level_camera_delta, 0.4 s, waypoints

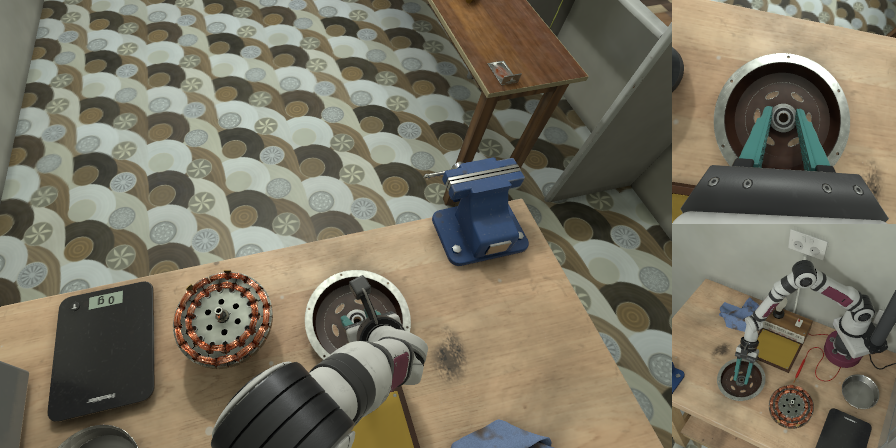R 36 735 253, -17 85 50, 95 0 32, 34. Camera 1643, 0 85 52, 100 0 0

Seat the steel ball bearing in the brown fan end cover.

R500501500500500500515
